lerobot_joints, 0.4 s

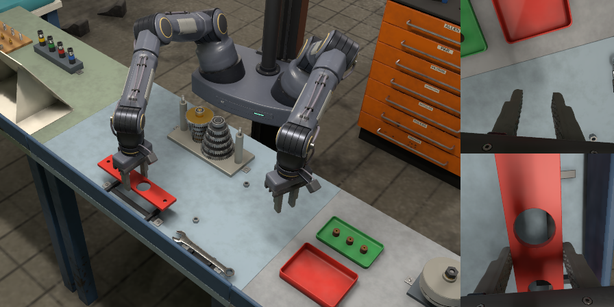R joints -6 67 7 46 -28 72 -58, 657 -119 82, 0 0 -100, 97 -24 0, 56. L joints 9 49 5 52 -24 78 -126, 620 324 172, 0 0 -100, 82 -57 0, 33. Torso joints 576. Base. Camera 1572 600 1246, -67 -31 -68, -44 90 3
{"right_j1.pos": -6.1, "right_j2.pos": 67.4, "right_j3.pos": 7.1, "right_j4.pos": 45.6, "right_j5.pos": -27.7, "right_j6.pos": 72.3, "right_j7.pos": -57.6, "right_grip.pos": 51, "left_j1.pos": 9.2, "left_j2.pos": 48.7, "left_j3.pos": 4.6, "left_j4.pos": 52.2, "left_j5.pos": -23.9, "left_j6.pos": 77.8, "left_j7.pos": -126.2, "left_grip.pos": 30, "t1.pos": 575.5, "forward.pos": 0.0, "left.pos": 0.0, "turn_left.pos": 0.0}

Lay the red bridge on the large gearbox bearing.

{"right_j1.pos": -10.4, "right_j2.pos": 50.9, "right_j3.pos": 7.0, "right_j4.pos": 72.1, "right_j5.pos": -27.5, "right_j6.pos": 65.6, "right_j7.pos": -47.8, "right_grip.pos": 42, "left_j1.pos": 9.2, "left_j2.pos": 48.8, "left_j3.pos": 4.6, "left_j4.pos": 52.1, "left_j5.pos": -23.9, "left_j6.pos": 77.8, "left_j7.pos": -126.2, "left_grip.pos": 30, "t1.pos": 575.6, "forward.pos": 0.0, "left.pos": 0.0, "turn_left.pos": 0.0}
